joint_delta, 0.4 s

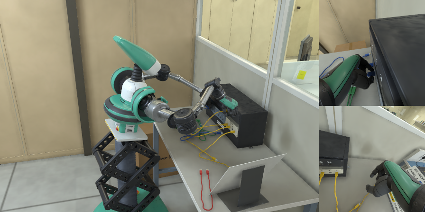R joints 145 83 -118 124 -111 85 -97, 486 -345 1047, 13 15 -98, 76 -65 0, 14, tips 15 26 124, 16 67 126, 6 44 74, -10 40 66, -22 39 59. L joints 104 13 -115 68 -120 84 -18, 680 131 862, 52 -6 -85, -3 -100 5, 1, tips 7 -39 121, 15 -65 127, 7 -45 63, -10 -43 56, -22 -42 50. Torso joints 212. Base. Camera -486 -1559 1776, 37 83 -41, 91 -41 0

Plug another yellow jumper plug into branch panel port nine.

Rt500500500i500500500m500500500r500500500l500500500 L499499500499500498500506t500505500i500498499m500500500r500501500l500500500 B500500500
